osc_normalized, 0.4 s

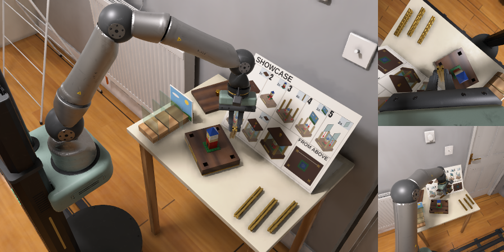R 447 -347 974, -16 -16 -97, -69 72 0, 14. Camera -221 -863 1850, 46 51 -72, 74 -67 1

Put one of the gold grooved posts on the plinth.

[0.168, 0.283, 0.070, -0.273, 0.235, 0.271, 0.99]
